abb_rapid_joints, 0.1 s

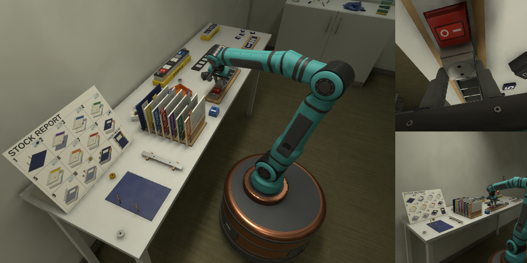R joints 26 -15 120 -25 68 78, 441 -281 68, -4 -41 -91, 99 -11 0, 40. Camera 184 938 873, 22 -68 -70, -95 -31 1
MoveAbsJ [26.0,-14.8,120.4,-24.7,67.6,78.3], vmax, fine, tool0;
g_MoveTo 39.9;

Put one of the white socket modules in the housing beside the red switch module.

MoveAbsJ [26.0,-14.8,120.6,-24.6,67.5,78.3], vmax, fine, tool0;
g_MoveTo 30.3;
